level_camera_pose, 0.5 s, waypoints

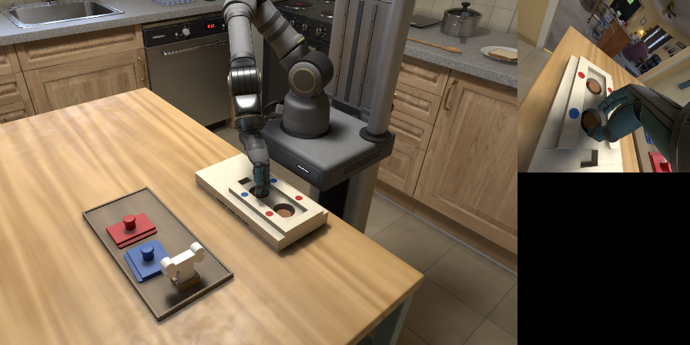R 13 512 705, 0 100 -2, 20 -2 -98, 36, tips 12 15 105, 18 63 105, 3 64 106. Base. Camera 565, 1 56 83, 100 -2 0
R503628426500600498520498402036t500500500i500500500m500500500 B500500500

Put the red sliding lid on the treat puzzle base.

R474618414500600499480499402035t500501500m500500499
